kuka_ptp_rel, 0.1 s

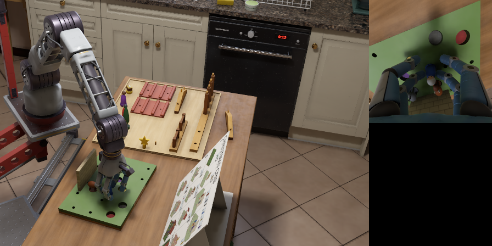R joints 89 38 89 -2 53 71, 292 -619 48, -3 0 -100, -94 -35 3, 38, tips 18 -27 147, 18 27 147, -18 19 146, -18 -19 145. Torso joints 383. Base. Camera -266 -1791 1253, 47 66 -58, 83 -55 5

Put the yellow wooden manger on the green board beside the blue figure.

PTP_REL {A1 -0.01, A2 -0.60, A3 -0.09, A4 0.01, A5 0.68, A6 -0.52}
GRIP(41.6)
SET_thumb({thumb_x 0.0, thumb_y 1.3, thumb_z 0.0})
SET_index({index_x 0.0, index_y -1.3, index_z 0.0})
SET_ring({ring_x 0.0, ring_y -1.4, ring_z 0.0})
